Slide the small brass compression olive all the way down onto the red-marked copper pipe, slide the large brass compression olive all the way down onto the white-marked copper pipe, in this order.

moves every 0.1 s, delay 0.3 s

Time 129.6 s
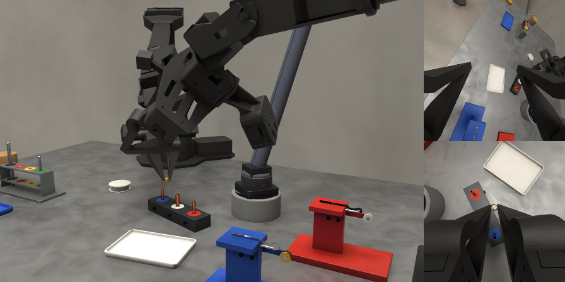C513 R479560434518586453406500465009 L477526369439566544525464590066

R506499488
R504495489497500500500
hold
R501493493497500500500
hold
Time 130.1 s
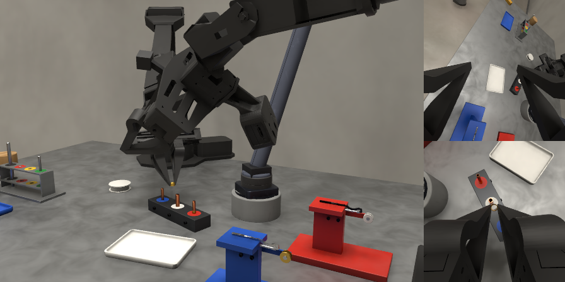C513 R481564438520583448406501466009 L477526369439566544525464590066

hold
R501494495
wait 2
R502495495
R503496496499500501500
R504498496
R505500497499500500500
R505500496
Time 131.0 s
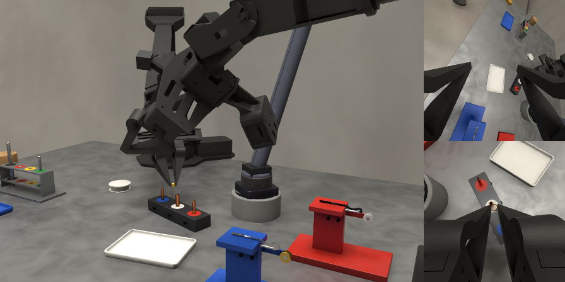C513 R481564437520583447406501466009 L477526369439566544525464590066

R504499495
R503499496
hold
hold
hold
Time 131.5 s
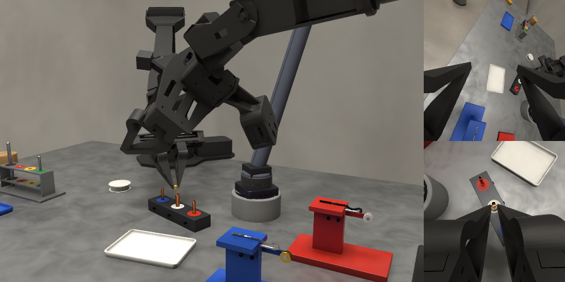C513 R482565437519583448406501466009 L477526369439566544525464590066

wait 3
R502496495499499500500
R502496494
R502496492
R502496491
hold
hold
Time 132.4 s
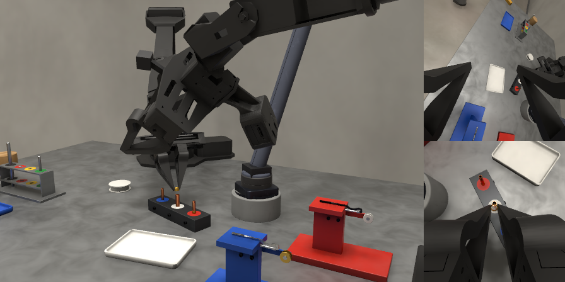C513 R483566437520583448406501466009 L477526369439566544525464590066

hold
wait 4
R502496495498500500500
R502498496
R502498495
R502497495
